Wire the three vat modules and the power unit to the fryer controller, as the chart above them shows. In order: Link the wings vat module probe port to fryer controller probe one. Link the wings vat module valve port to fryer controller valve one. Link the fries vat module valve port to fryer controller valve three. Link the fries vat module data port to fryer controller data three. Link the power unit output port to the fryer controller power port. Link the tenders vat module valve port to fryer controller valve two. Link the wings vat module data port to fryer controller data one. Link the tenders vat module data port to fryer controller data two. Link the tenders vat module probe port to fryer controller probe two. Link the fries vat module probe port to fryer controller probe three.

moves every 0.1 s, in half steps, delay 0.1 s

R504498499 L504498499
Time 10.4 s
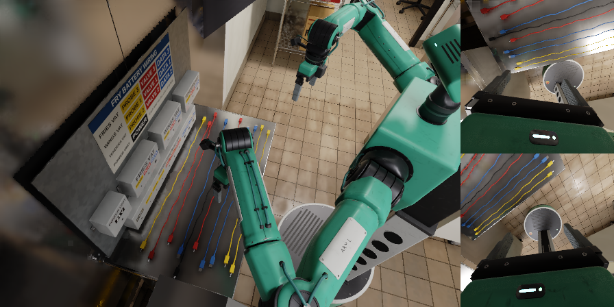C552 R575655442500600500565500576110e634614512 L509679354500600500565500576110e535636266

B502499505
B508497516
B516494531
B523492546
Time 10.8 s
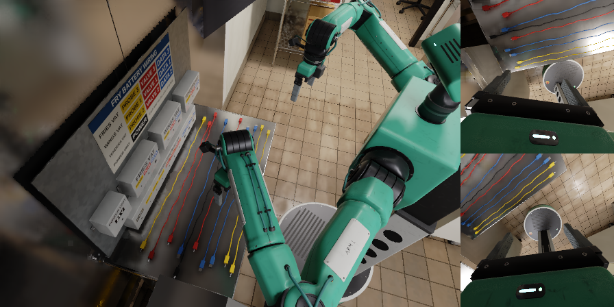C552 R571654440500600500561500579110e625614514 L509679350500600500561500579110e539635263

R498502504 B528490557
B532489564
B534489567
B534489567
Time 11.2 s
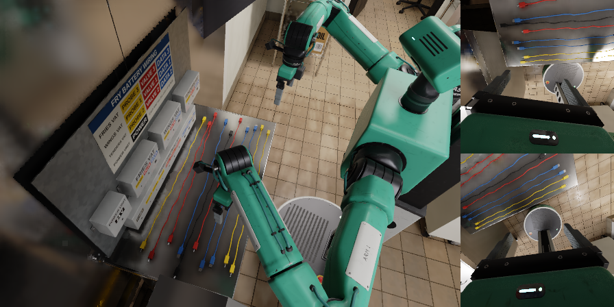C552 R551655436501600500545500589110e591614518 L508679335500600500545500589110e554636255

B532490564
B528491556
B521493544
B514495530
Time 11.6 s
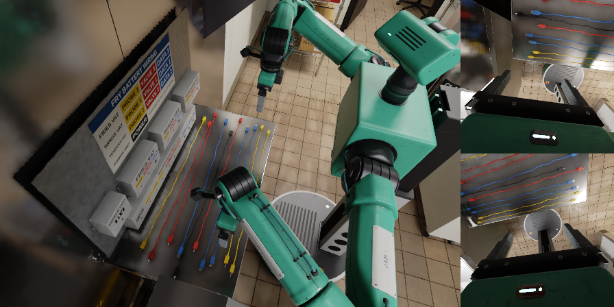C552 R535655427501600500530500596110e561614515 L509679321500600500530500596110e569636250

B507497514
hold
hold
hold
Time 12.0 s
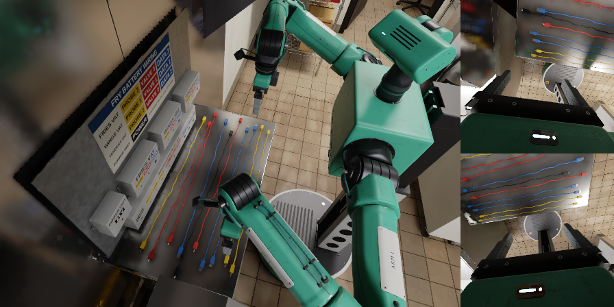C552 R534655426500600500527500596110e556614515 L510679319500600500527500596110e571636249

hold
E499500
E486500
E458499
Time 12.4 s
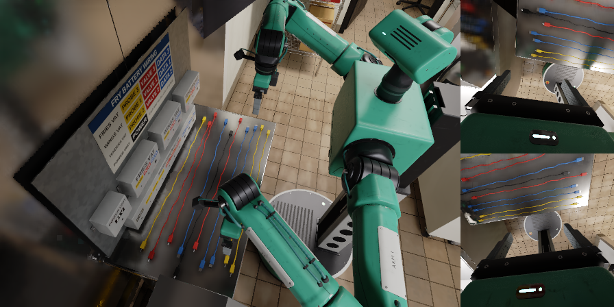C552 R533655426501600500527500596110e556614515 L510679318500600500527500596110e571636249

E426498
E402497
E397497
E412497
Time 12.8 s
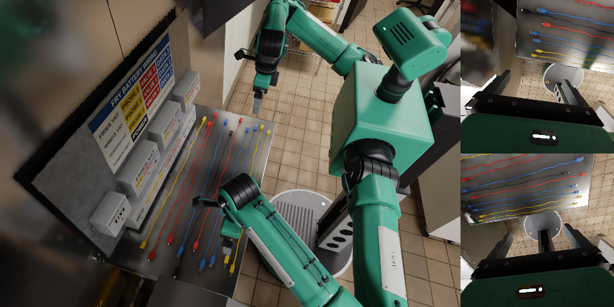C552 R533655426501600500527500596110e556614515 L510679319500600500527500596110e571636249

E444498
hold
hold
hold
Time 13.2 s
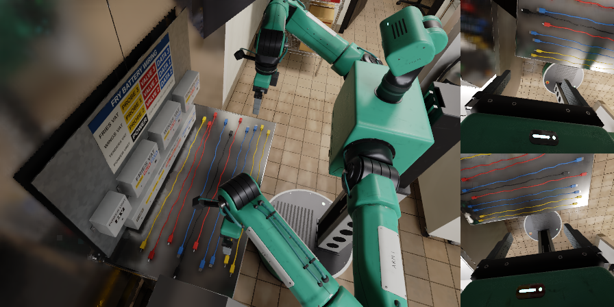C552 R533655426501600500527500596110e556614515 L510679319500600500527500596110e571636249

hold
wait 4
L502502499500496500500
L501506496500494500500e500502500
L498510494501490502500e503512497
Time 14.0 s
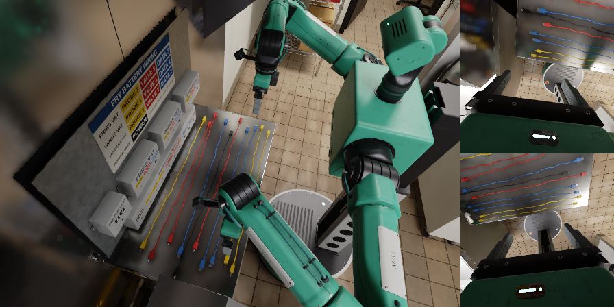C552 R533655426501600500527500596110e556614515 L510680318500600500525500597110e571636249

L496514493501486502500
L495518491500484500500
L493522491499482502500
L491526492499480502500e498522499
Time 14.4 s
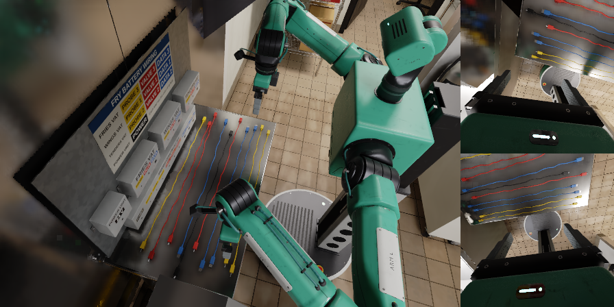C552 R533655426501600500527500596110e556614515 L508683317500600500517500599110e571639249

L490530493501478502500e491536498
L488534495501476502500
L487536498499476502500
L486540502499476502500e481546506
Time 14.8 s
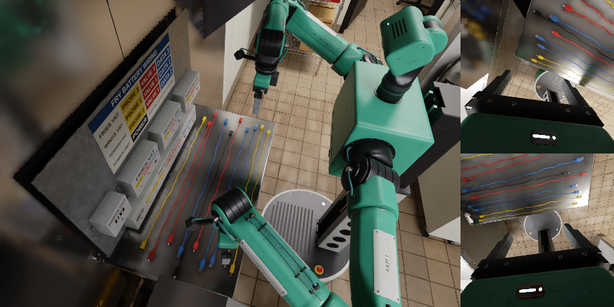C552 R533655426501600500527500596110e556614515 L505691315498600500497500600110e570645249

L483542507499474502500e477544507
L482542509497474503500e472540512
L479540514495474504500e472536510
L478542519495474506500e467532516
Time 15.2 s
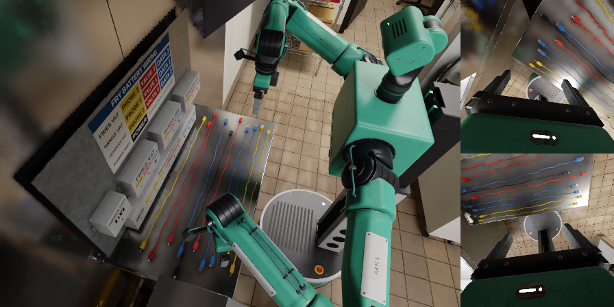C552 R533655426501600500527500596110e556614515 L500701316497600497477502597110e565653251

L475540522493476506500e463526517
L476538524494478508500e460524522
L474534526492478509500e459520522
L474532526490480509500e457514523
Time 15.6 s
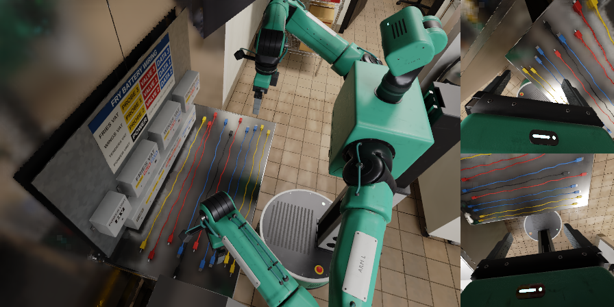C552 R533655426501600500527500596110e556614515 L494710321494599492460505591110e557658256

L470526527489482513500e452504528
L470522525489482513500e454502528
L471516523490482515500e456492527
L470512519488484516500e454488530
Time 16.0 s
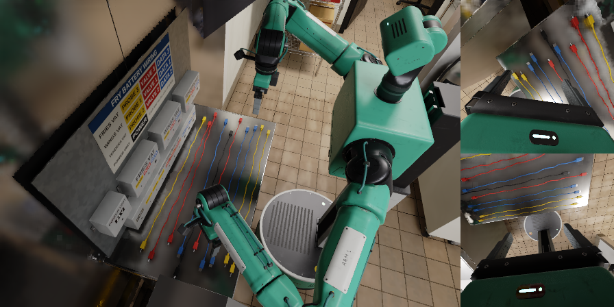C552 R533655426501600500527500596110e556614515 L487717326487598482446508584110e547658261

L469508515488486518500e458486529
L470504513488488518500e463482525
L470498511488488518500e461478530
L471494506489488520500e466476526
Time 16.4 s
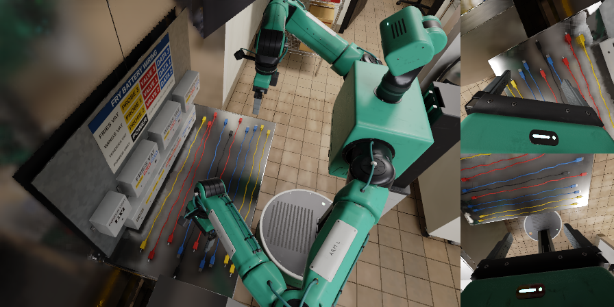C552 R533655426501600500527500596110e556614515 L481718328478594472437508577110e541655265

L473492501489490520500e471472523
L475490499488492518500e473474522
L477488498490492517500e475474522
L479486498492494515500e480478516
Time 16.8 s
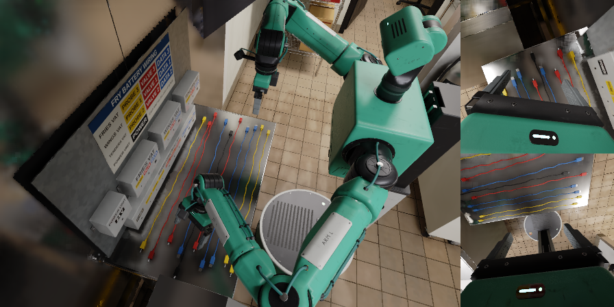C552 R533655426501600500527500596110e556614514 L473717329467586461429505571110e533648271

Re498504501 L482486495493496512500e485478515
L486488496495496512500e487480514
L489488497495496510500e490486509
L493492498496498507500e492494509
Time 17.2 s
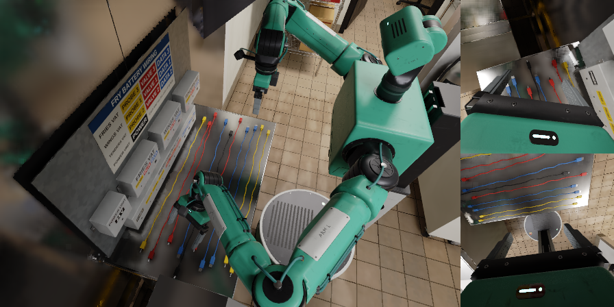C552 R533655426501600500527500596110e556614514 L469715328460581456426501568110e531644273

L496494499e495496506
Le497496503
L502496501
hold
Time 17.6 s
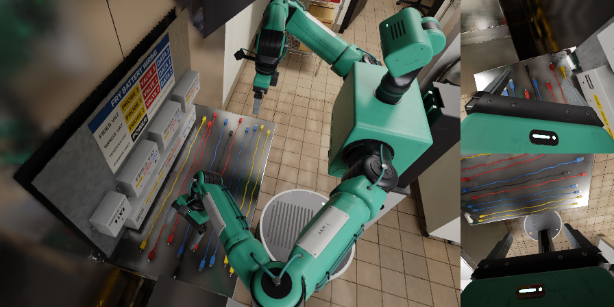C552 R533655426501600500527500596110e556614514 L468714327459579455426500567110e531643274

hold
hold
hold
L502496501
L505494503
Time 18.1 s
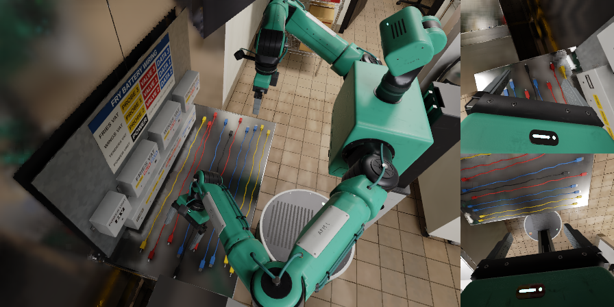C552 R533655426501600500527500596110e556614514 L468714327459579455426500567110e531643274

hold
hold
hold
R498510513502504501489 L498502501500498500493
R489526526504508505479 L493508504500498500485
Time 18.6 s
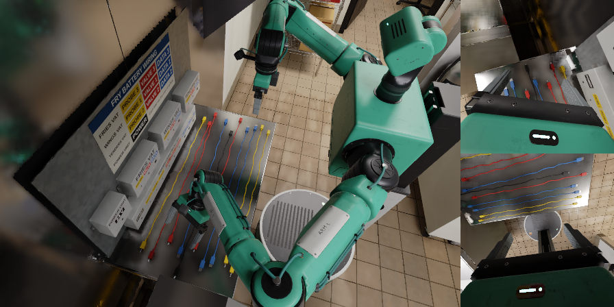C552 R533655426500600500528499596110e556614515 L468714327459579455426500567106e531643274

R479546543507514509500 L486514508
R471560558509520510489 L480520510500500500493
R465570568512522511500 L476524509
R462574571512524513490e516526535 L476526509501500502493
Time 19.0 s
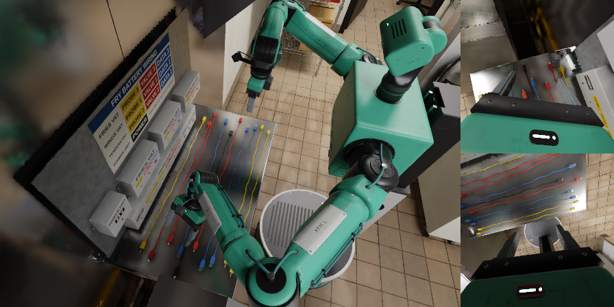C552 R527666436495600507539496592078e559620522 L464718329460579454425500567088e527645278

R463576573512524513500e516528533 L476526509
R465576573512524513489e512534528 L476526509500500500493
R465576573512524513500e512534526 L474526510
R463576573512524513490e510534522 L476526509500500500492
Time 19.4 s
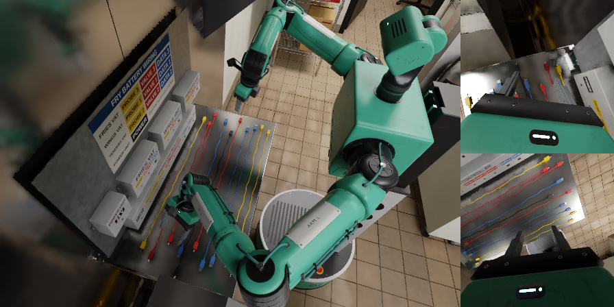C552 R519684452488598518556492582057e562626529 L457724330459579454425500566074e523647282

R462576571512524513500e507534517 L476526509
R465576573512524513490 L474526510501502502493
R465574573512524513500 L476526509
R464574571512524513500 L476524509500500500493
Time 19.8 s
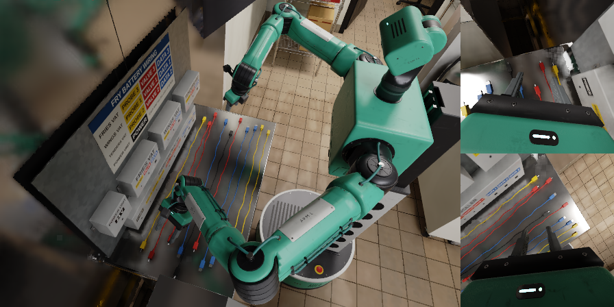C552 R510701468483594529571491570037e564634532 L451731332459579454426500567059e520650287

R461576567512524513500 L474524510
R456576563512524513500 L474526510500500500492
R450578558512524513500 L474526510e479512535
R448576550512524513500 L476526509501500502493
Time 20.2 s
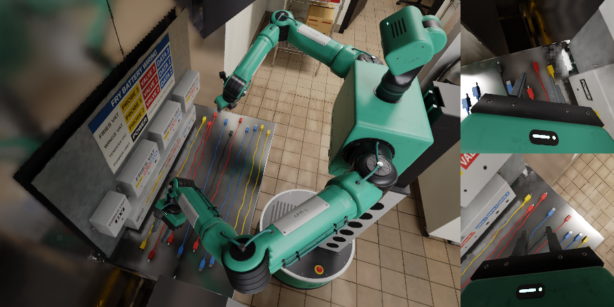C552 R500719483482589541583492555037e562643532 L445737334459579454425500566044e516653293

R447578546512524513500 L475524507
R444576545512524513500 L476526509500500500496
R446576545512522513500 L476524509
R451568539510520514500 L477522509
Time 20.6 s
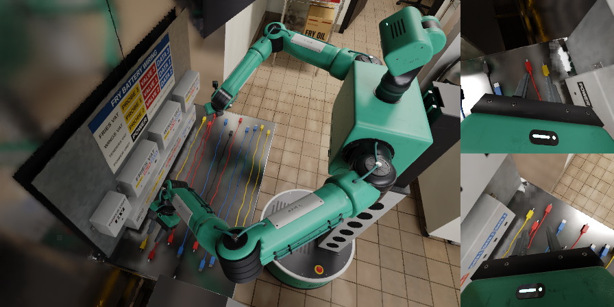C552 R488736494482583553593495538037e557654525 L439743336459579454425500566033e513657299

R463550529507516510500 L483516507
R476530517504510507500 L491508505
R490514507 L498502501
R499502502
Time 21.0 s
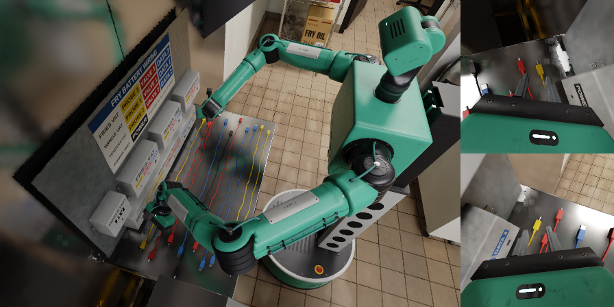C552 R481747499483579559596500528037e554660520 L435747337459579454425500566033e512659302

hold
hold
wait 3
R504496499
hold
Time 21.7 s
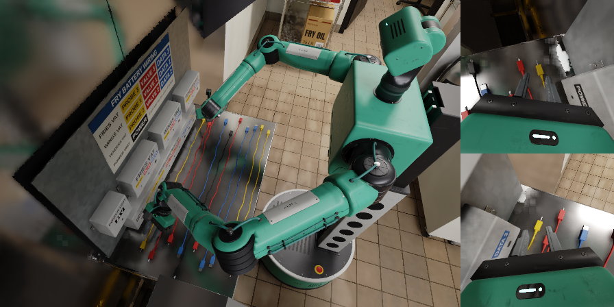C552 R481747499483579559596500528037e554660520 L435747336459579454425500566033e512659302

hold
hold
R501510510500504500497 L494508500500504500500
R499524517 L487520498500506500500
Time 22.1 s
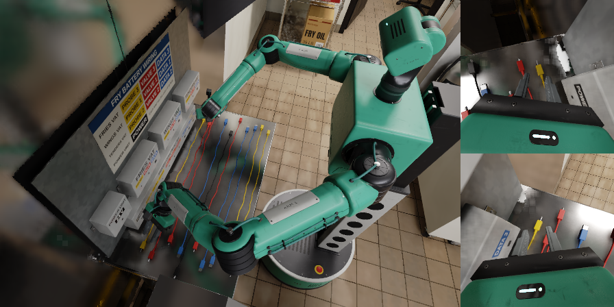C552 R481748500484579559596500527034e554661520 L434748336459579455426500567033e512659302

R498538523500504500500 L482530495500508500500
R499542525501506502500 L481532493500508500500e493516521
R500538521 L487528491
R498530515 L494522493
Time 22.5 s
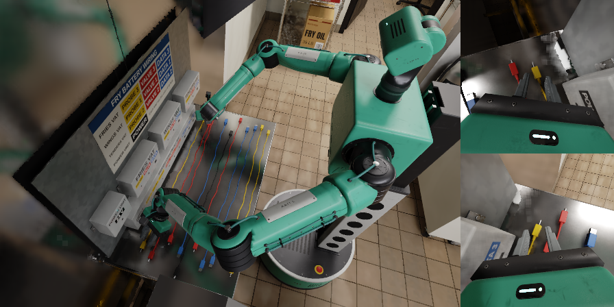C552 R480757505486579560597500523034e554666518 L430755335457579456429500570033e511662305

R500520508 L499516496
R501510504 L499508498
R501504502500500500500
hold
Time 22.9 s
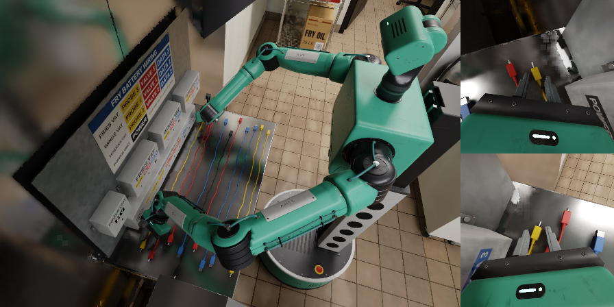C552 R480759506485579560597500523034e554668517 L430757334457579456429500571033e511664305

hold
R502504501500500500466
hold
hold
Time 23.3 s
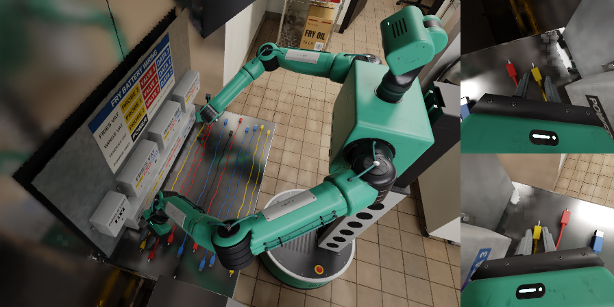C552 R480759506486578561597499523014e554668517 L430757334457579456429500571033e511664306

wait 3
L501500496
L500496494
L500498492
L499500496498500501467
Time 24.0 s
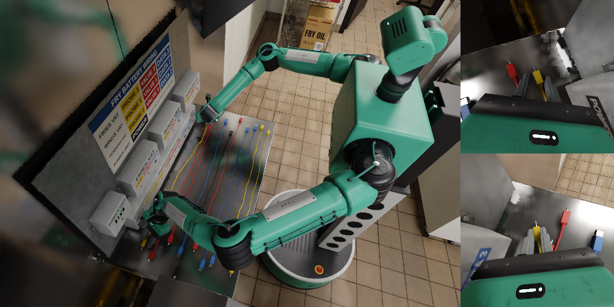C552 R480759506486578561597499523014e554668517 L429757333457579456429500571033e512664305

R499502502
R500500500
R501494498
R503488495
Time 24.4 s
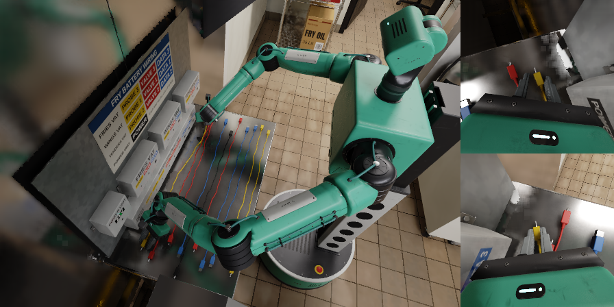C552 R480759506486578560597499523014e554668517 L429757333457579456429500571033e512664305

R503482495
R503482495 L504498499
R506482492 L508492500
R509478489 L513482502
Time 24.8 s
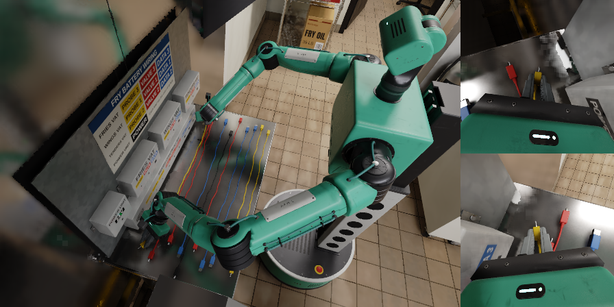C552 R480757505486579560597500523014e554666518 L429757333456578456429500571014e511664305

R517464479500496500500 L521462507501504502500
R522448467500490500500 L532448511501512502500
R528436452500484500500 L543440513500520500500e515460458
R532432439500478500500 L546438514500528500500e522460452
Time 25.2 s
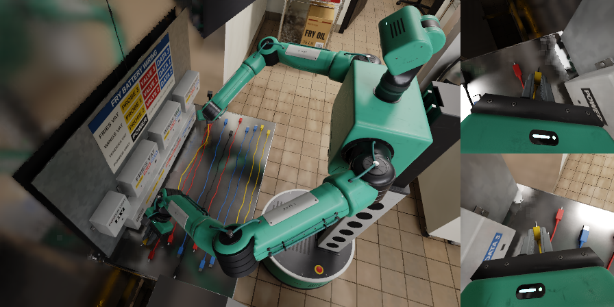C552 R483747498482579559596500529014e555659521 L435748335453578459434500575014e515657297

R534430430500472500500 L549438517500532500500e527460449
R535428426500470500500 L551438517500536500500
R534428424499470498500 L553438518499538498500
R532428424499470498500 L553436518499536498500
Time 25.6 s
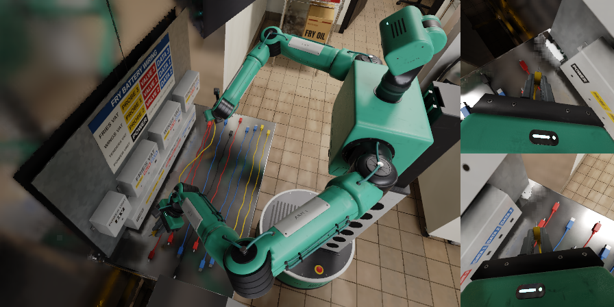C552 R491732482470579554587500549014e555649523 L445735339444578472455500589014e522649284

R527432419500470500500 L553436518500536500500
R517440416500470500500 L551440519500536500500
R501452408500468500500 L545454527500536500500e530480468
R484462402500468500500 L536472538500536500500e518488482
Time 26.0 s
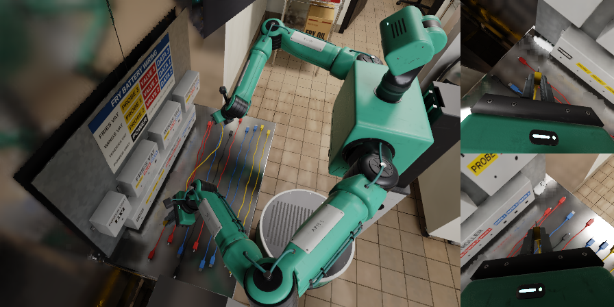C552 R495718464458579545574500568014e552641518 L457722343439579488482500598014e531644273

R475470399500470500500 L521500552500538500500e499500502
R468474397500470500500e467484435 L509524562500536500500e482506518
R464476396498468501500 L503538568500536500500e470510532
R463478400498468501500 L497544570500534500500e465514537
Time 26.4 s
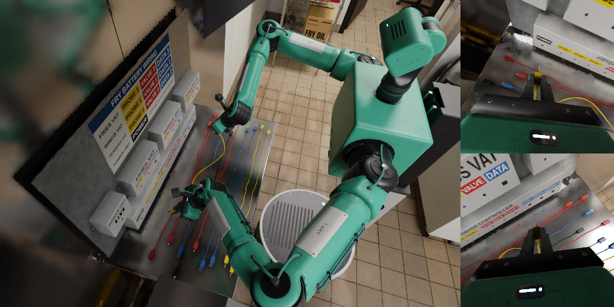C552 R490712444450579536558499581014e546638507 L460723353438579503506501600014e531644274

R450482412500470500500 L486546558502526499500e464516540
R435486427500470500500 L473544545502518499500
R424494451499474502500 L461546532500510500500
R419500473499482502500 L452546522
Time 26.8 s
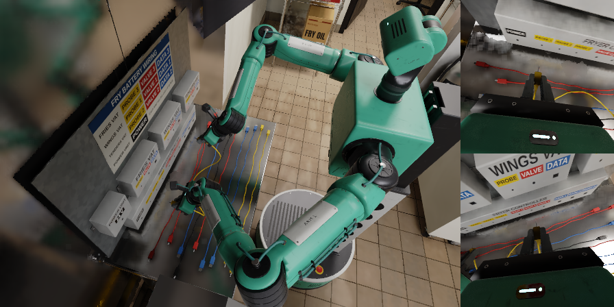C552 R476708422443579522535499594014e541638492 L455735366441579517527500596014e521649285

R424504497498488501500 L451542518
R434506511 L454538515e473518543
R452506516 L468530511
R473504514 L479516508
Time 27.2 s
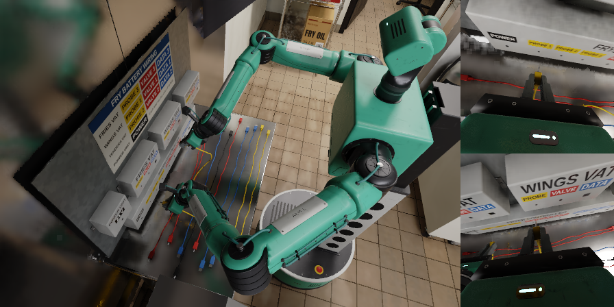C552 R459710421442579518528500596014e539641488 L444745370441579517528500596014e516653293

R490498509 L493506504
R499498504
hold
hold
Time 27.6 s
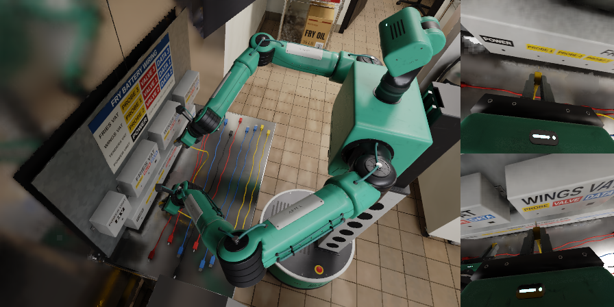C552 R457710422441579518528500596014e539641488 L442746370441579517528500596014e515654294

hold
hold
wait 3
R500502508 L494496502
R498504513 L487494499
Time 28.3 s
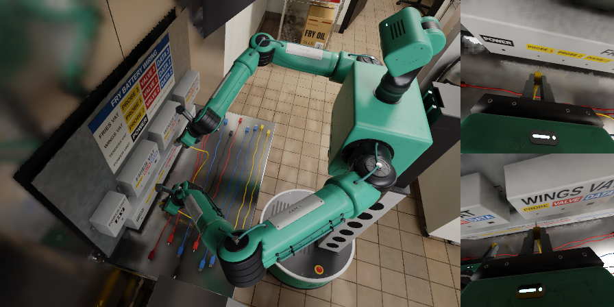C552 R457710423441579518529500596014e539641488 L442747370441579517528500596014e515654294

R497504511500498500500 L485492500
R498502509 L487494499498498499500
R500500506 L494494502
L499496502500500500500
